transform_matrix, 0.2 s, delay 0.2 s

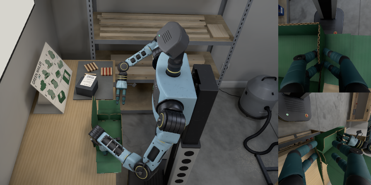R 291 -198 125, 3 72 -69, 2 69 72, 36, tips 19 -26 131, 19 26 131, -19 26 131, -19 -27 131. L 338 79 21, -28 -18 -94, -7 98 -17, 0, tips 19 2 130, 19 -12 131, -19 -9 130, -19 4 128. Base. Camera 270 917 1324, -6 -71 -70, -100 2 6
right matrix: -0.999 0.024 0.032 0.291 0.039 0.690 0.723 -0.198 -0.005 0.723 -0.690 0.125; gripper: 0.036; thumb: 0.019 -0.026 0.131; index: 0.019 0.026 0.131; middle: -0.019 0.026 0.131; ring: -0.019 -0.027 0.131
left matrix: -0.957 -0.068 -0.281 0.338 -0.016 0.983 -0.183 0.079 0.289 -0.171 -0.942 0.021; gripper: 0.000; thumb: 0.019 0.002 0.130; index: 0.019 -0.012 0.131; middle: -0.019 -0.009 0.130; ring: -0.019 0.004 0.128
base: 0.000 0.000 0.000

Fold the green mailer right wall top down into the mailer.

right matrix: -0.995 -0.073 -0.061 0.286 -0.095 0.772 0.628 -0.138 0.002 0.631 -0.776 0.144; ring: -0.019 -0.023 0.131
left matrix: -0.950 -0.072 -0.302 0.336 -0.017 0.984 -0.180 0.080 0.310 -0.165 -0.936 0.014; thumb: 0.019 -0.009 0.124; index: 0.019 0.008 0.121; middle: -0.019 0.011 0.121; ring: -0.019 -0.011 0.121
